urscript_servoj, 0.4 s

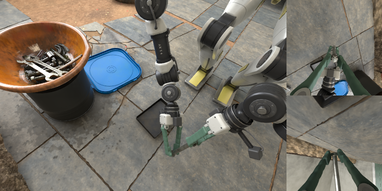R joints 75 11 -113 53 35 -12 39, 575 14 114, 62 57 -54, -78 54 -33, 23. L joints 58 12 -42 98 -53 -73 -28, 541 43 254, 26 -18 -95, 77 -55 32, 23. Torso joints 21. Camera 792 -37 747, -47 -29 -83, -62 78 8
servoj([1.3144, 0.1862, -1.9764, 0.9300, 0.6036, -0.2027, 0.6810]) # right
rq_move(208) # right
servoj([1.0206, 0.2096, -0.7283, 1.7183, -0.9308, -1.2751, -0.4853]) # left
rq_move(209) # left
set_torso([0.021])

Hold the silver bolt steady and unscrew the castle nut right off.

servoj([1.3158, 0.1870, -1.9763, 0.9365, 0.6023, -0.2101, 0.6781]) # right
rq_move(254) # right
servoj([1.0207, 0.2121, -0.7279, 1.7177, -0.9295, -1.2673, -0.4869]) # left
rq_move(255) # left
